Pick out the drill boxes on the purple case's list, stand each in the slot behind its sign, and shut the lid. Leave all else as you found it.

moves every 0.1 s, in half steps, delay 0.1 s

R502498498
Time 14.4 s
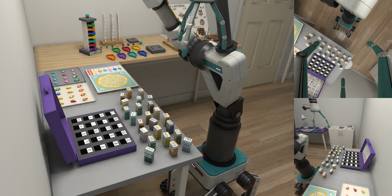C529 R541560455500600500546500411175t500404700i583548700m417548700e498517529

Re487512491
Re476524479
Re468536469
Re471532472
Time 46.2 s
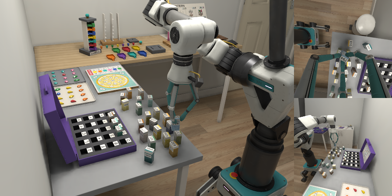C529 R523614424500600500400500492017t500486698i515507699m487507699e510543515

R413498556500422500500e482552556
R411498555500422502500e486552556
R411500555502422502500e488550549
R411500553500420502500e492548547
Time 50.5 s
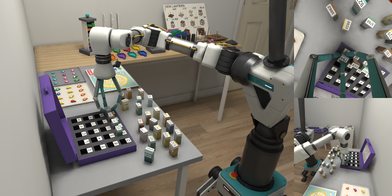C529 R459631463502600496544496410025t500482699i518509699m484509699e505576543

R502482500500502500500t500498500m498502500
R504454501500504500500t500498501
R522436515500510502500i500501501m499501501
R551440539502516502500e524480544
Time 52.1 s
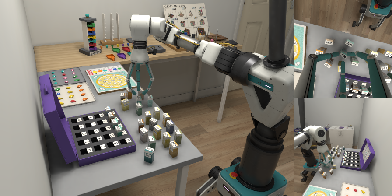C529 R491625491500600500513500401030t500478700i519511699m481511700e524579573

hold
R502518498
R502538498
R502546498
R502538498t500503500i498499500m503498500
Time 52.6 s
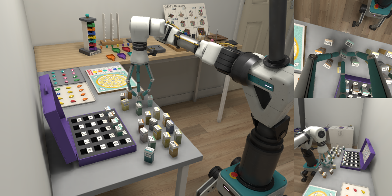C529 R491627491500600500513500401030t500478700i519511699m481511700e524580573

R502522498t500505500i496498500m505497500
R502510500t500505500m505497500
Rt500504500i496498500
Rt500502499i497498499m504498498
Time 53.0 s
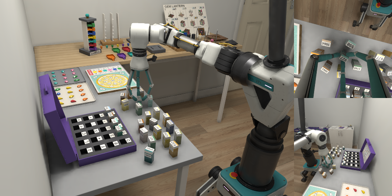C529 R491633491500600500513500401022t500483700i516509699m485508700e524581574

Rt500505498i492495497m509496497
R502492498t500509497i487493495m514493495
R502466498t500509497i486493495m514493495
R501436496
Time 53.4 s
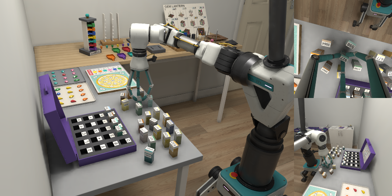C529 R491632491500600500513500401018t500486698i515508699m487507699e524581574

R495408487502498500500e481464474
R486396471502496500500
R467416442502492500500
R450446416500490500500
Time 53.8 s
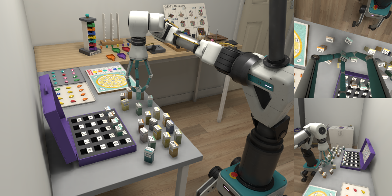C529 R489619488500600500514500401018t500486698i515508699m487507699e522577570

R435478397500488500500
R431492390500488500500e441474398
R429496387500488502500e446480395
R429496387500488502500e453478392
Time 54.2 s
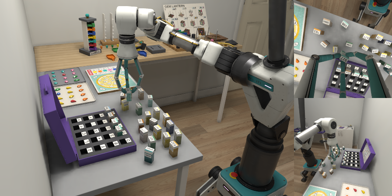C529 R479615472501600500521500402018t500486698i515508699m487507699e512571555

R429498387500488502500
R431500388500488502500
R429500387500488502500i486494495
R431498388498488502500
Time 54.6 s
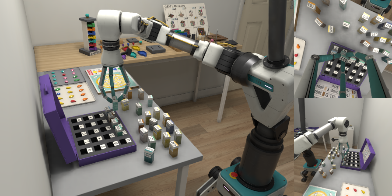C529 R466615453501600501528500404018t500486698i515508699m487507699e504567535

R431498388498490502500e480492369
R431498388499490504500
R431498388499488504500
R433498390499488504500
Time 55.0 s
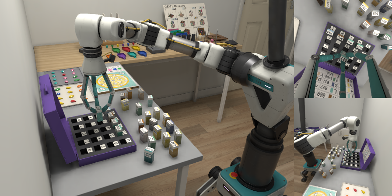C529 R454615434501600500534500406018t500486698i515508699m487507699e500565514

R437500399500490502500
R448500416500492502500
R468504447
R487510475
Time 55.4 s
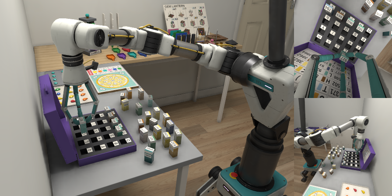C529 R443615417501600501540500408018t500486698i515508699m487507699e502565484

hold
R502504500
hold
R504498499500500502500
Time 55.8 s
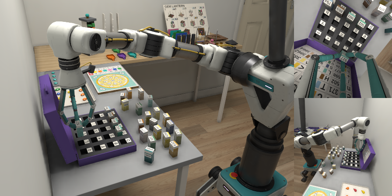C529 R442617416500600500540500408018t500486698i515508699m487507699e502566483

hold
hold
Rt500507498i486495495m514494495
R504508501498498500500
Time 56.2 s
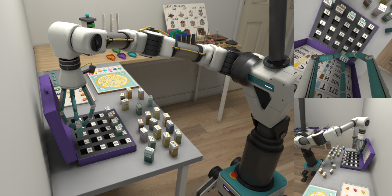C529 R442617416500600500540500408018t500486698i515508699m487507699e502566484

R502526500496498499500
R502542500495498497500e492524511
R502548500e492524511
R502544500
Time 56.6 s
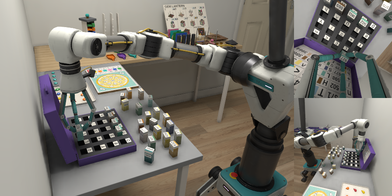C529 R442622416501600498541498409018t500486698i514509699m487507699e501568486

R504538501
R504536499
R504532501
R504524501t500506498i486494495m515495495
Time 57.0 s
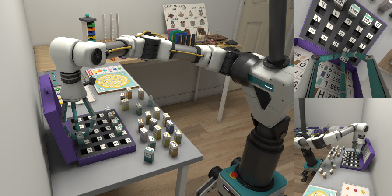C529 R442629416501600498541497409018t500486698i514509699m487507699e500571488

hold
hold
hold
hold
